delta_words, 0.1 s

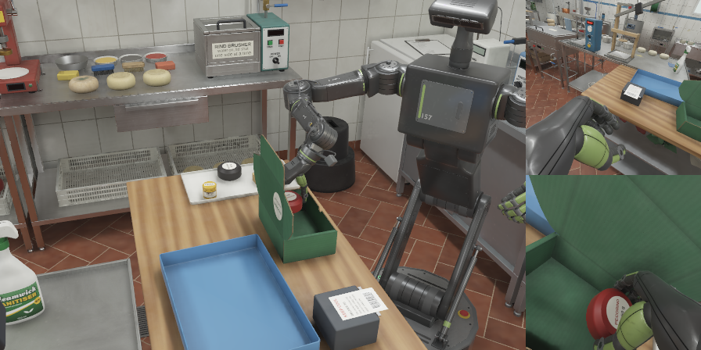R 82 839 1309, 0 100 0, -95 0 -31, 79, tips 15 0 124, 21 93 125, 4 95 125, -12 89 122, -28 91 109. L 588 678 1053, -63 71 33, 47 1 88, 24, tips 15 -27 125, 21 -67 126, 4 -66 125, -12 -67 122, -28 -69 109. Base. Camera 1786, 0 50 87, 100 -1 0

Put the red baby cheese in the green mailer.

R down 30 tipleft 1 close 15t500515500i499492501m500496500r500498500l500500500 L right 0 close 1t500500500i500500500m500501500r500500500l500500500 B500500500
